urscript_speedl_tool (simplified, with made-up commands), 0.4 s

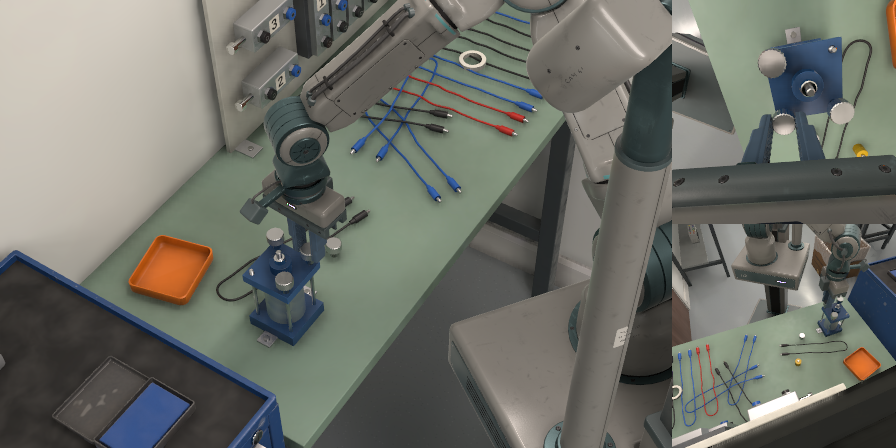R -95 1188 1042, 0 100 0, -77 0 63, 24. Base. Camera 1336, -4 74 67, 100 5 0

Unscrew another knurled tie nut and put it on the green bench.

speedl(in_tool([0.000, 0.000, -0.004, 0.00, 0.00, -2.03]), a=5)
rq_move(255)
set_base([0.000, 0.000, 0.000])
